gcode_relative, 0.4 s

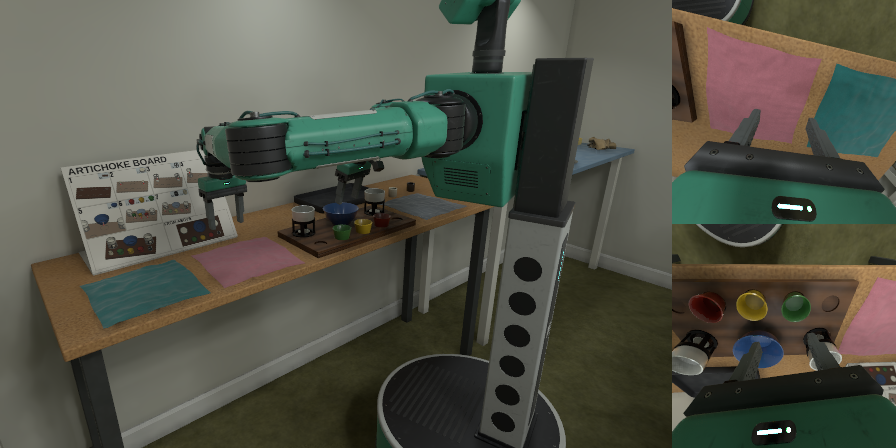R 409 83 143, 26 -3 -97, 10 99 0, 68. L 561 429 139, 0 0 -100, 27 96 0, 68. Base. Camera -270 1142 523, 53 -77 -35, -83 -56 -1

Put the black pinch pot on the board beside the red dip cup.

T1 G91 G1 X9.8 Y-86.3 Z3.8 A0.2 B1.5 C-1.0 S68.0
T2 G91 G1 X0.1 Y-0.5 Z0.2
